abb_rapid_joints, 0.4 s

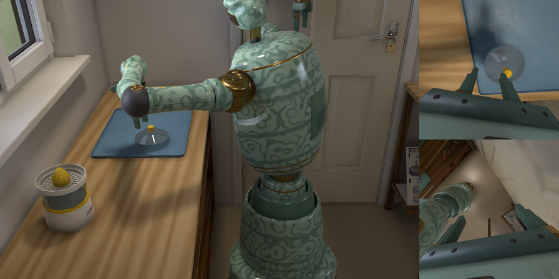R joints 133 17 48 122 6 123 -16, 114 -502 1104, 0 0 -100, 0 -100 0, 110. L joints 120 58 -101 117 133 -108 99, 469 265 924, 0 1 -100, 13 -99 -1, 48. Torso joints 211. Base. Camera -457 1405 1651, 43 -76 -49, -88 -47 -5
T_ROB_R: MoveAbsJ [133.0,17.1,48.2,121.7,6.4,123.4,-15.7], vmax, fine, tool0;
T_ROB_R: g_MoveTo 110.0;
T_ROB_L: MoveAbsJ [119.9,58.2,-100.9,116.7,133.0,-108.0,99.4], vmax, fine, tool0;
T_ROB_L: g_MoveTo 48.2;
Set_torso [211.3];
Set_base [0.0,0.0,0.0];

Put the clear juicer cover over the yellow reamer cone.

T_ROB_L: MoveAbsJ [117.3,50.2,-100.8,116.6,129.7,-103.1,104.2], vmax, fine, tool0;
Set_base [0.0,0.1,0.0];
